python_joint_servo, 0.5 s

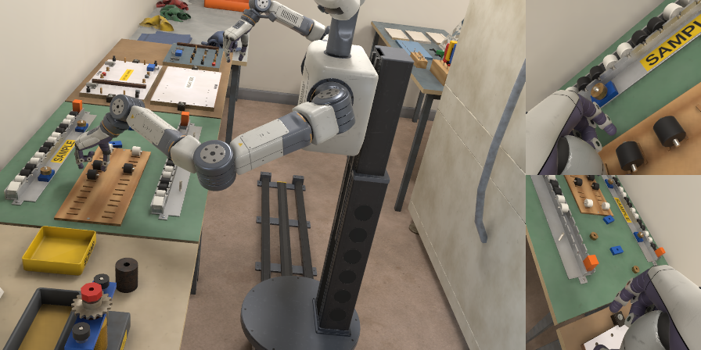R joints 102 107 -80 117 114 -78 -27, 355 -440 225, 0 0 -100, 77 64 0, 25, tips 15 19 124, 15 75 125, 6 43 74, -10 40 66, -21 39 59. L joints 66 29 -63 76 41 -70 43, 714 167 45, 0 0 -100, -100 -1 0, 32, tips 15 -14 124, 15 -78 126, 6 -44 74, -10 -40 66, -21 -38 59. Torso joints 674. Base. Camera 301 1512 813, -5 -88 -48, -99 -1 12
right.servo_j([1.786, 1.874, -1.392, 2.048, 1.996, -1.367, -0.480])
right.gripper.move(0.025)
right.move_thumb(0.015, 0.019, 0.124)
right.move_index(0.015, 0.075, 0.125)
right.move_middle(0.006, 0.043, 0.074)
right.move_ring(-0.010, 0.040, 0.066)
right.move_little(-0.021, 0.039, 0.059)
left.servo_j([1.153, 0.499, -1.096, 1.319, 0.718, -1.228, 0.750])
left.gripper.move(0.032)
left.move_thumb(0.015, -0.014, 0.124)
left.move_index(0.015, -0.078, 0.126)
left.move_middle(0.006, -0.044, 0.074)
left.move_ring(-0.010, -0.040, 0.066)
left.move_little(-0.021, -0.038, 0.059)
torso.move(0.674)
base.move(0.000, 0.000, 0.000)

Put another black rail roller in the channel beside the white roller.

right.move_thumb(0.014, 0.020, 0.125)
right.move_middle(0.006, 0.044, 0.074)
right.move_ring(-0.010, 0.041, 0.066)
left.servo_j([1.133, 0.497, -1.100, 1.313, 0.703, -1.209, 0.756])
left.gripper.move(0.019)
left.move_thumb(0.015, -0.021, 0.124)
left.move_index(0.015, -0.067, 0.126)
left.move_little(-0.021, -0.039, 0.059)
